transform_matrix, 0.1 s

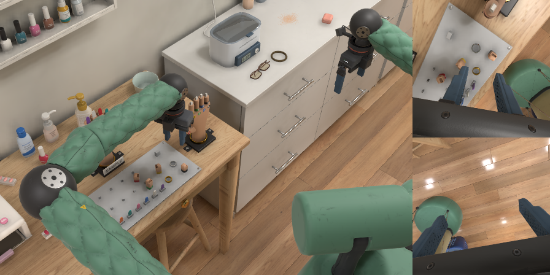R 464 -630 266, 0 0 -100, 0 -100 0, 110. L 735 -139 143, 0 0 -100, -92 -40 0, 40. Base. Camera -106 528 1313, 49 -47 -74, -68 -73 1
right matrix: 1.000 0.000 -0.001 0.464 0.000 -1.000 0.003 -0.630 -0.001 -0.003 -1.000 0.266; gripper: 0.110
left matrix: 0.402 -0.916 0.001 0.735 -0.916 -0.402 -0.001 -0.139 0.002 -0.001 -1.000 0.143; gripper: 0.040
base: 0.000 0.000 0.000

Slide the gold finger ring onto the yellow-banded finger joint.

right matrix: 1.000 0.000 -0.001 0.463 0.000 -1.000 0.001 -0.630 -0.001 -0.001 -1.000 0.267
left matrix: 0.353 -0.936 0.001 0.721 -0.936 -0.353 -0.001 -0.105 0.001 0.000 -1.000 0.101
